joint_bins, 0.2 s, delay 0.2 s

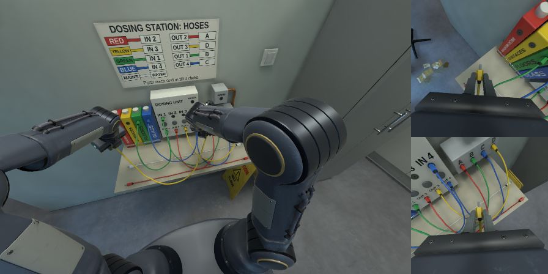R joints -63 31 -49 103 -28 44 66, 504 -146 229, 43 -27 -86, -52 -85 0, 16. L joints -30 20 -26 98 -44 52 73, 522 283 238, 35 36 -87, 71 -70 0, 16. Torso joints 493. Base. Camera 50 -20 706, 66 -17 -73, -25 -97 0

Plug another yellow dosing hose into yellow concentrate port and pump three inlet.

138 135 141 114 132 126 110 0 142 132 138 122 138 113 91 1 128 128 128 128
